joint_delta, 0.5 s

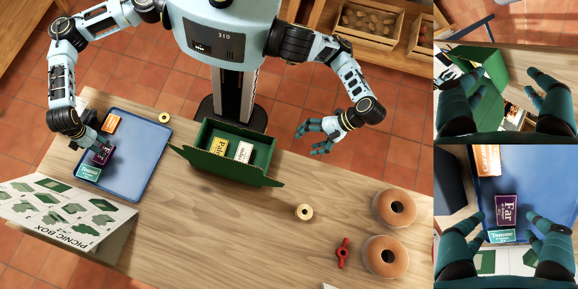R joints 73 58 -73 92 82 -93 -54, 506 -309 960, 0 1 -100, 5 100 1, 65, tips 18 -41 131, 19 41 131, -19 41 131, -19 -41 131. L joints -45 24 64 131 98 -101 -108, 246 376 970, 35 -57 -74, 25 82 -51, 67, tips 19 42 131, 19 -42 131, -19 -42 131, -19 42 131. Torso joints 720. Base. Camera 692 250 1960, -31 -15 -94, -35 94 -3

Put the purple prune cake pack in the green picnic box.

R445487452470466596492508t500496500i500504500m500504500r500496500 L500501501500501499501501t500500500i500500500m500499500r500500500 B500500500
